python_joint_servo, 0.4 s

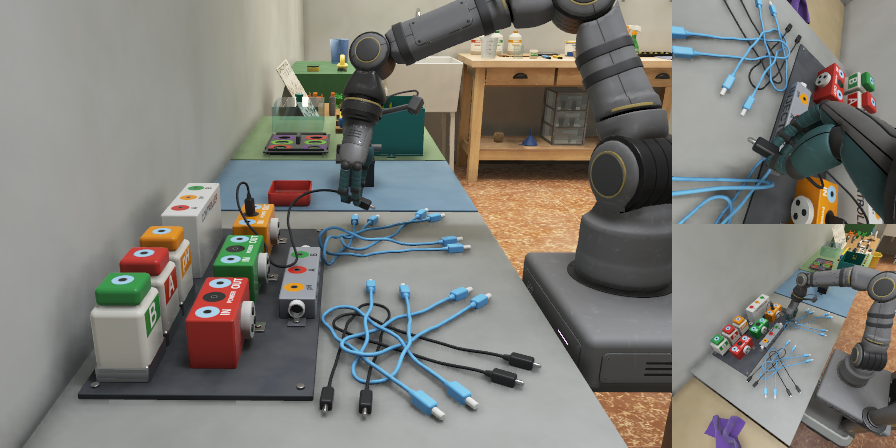R joints 70 24 56 100 4 60 -90, 449 -101 125, 0 -24 -97, 35 91 -23, 8, tips 12 29 104, 18 51 105, 3 48 105. Torso joints 519. Base. Camera 476 863 415, 0 -94 -33, -100 0 0
arm.servo_j([1.217, 0.416, 0.981, 1.747, 0.076, 1.050, -1.567])
arm.gripper.move(0.008)
arm.move_thumb(0.012, 0.029, 0.104)
arm.move_index(0.018, 0.051, 0.105)
arm.move_middle(0.003, 0.048, 0.105)
torso.move(0.519)
base.move(0.000, 0.000, 0.000)

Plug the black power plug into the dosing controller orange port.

arm.servo_j([0.804, 0.448, 0.750, 1.517, -0.258, 0.709, -1.118])
arm.gripper.move(0.000)
arm.move_thumb(0.014, 0.045, 0.098)
arm.move_index(0.017, 0.040, 0.102)
arm.move_middle(0.003, 0.045, 0.104)
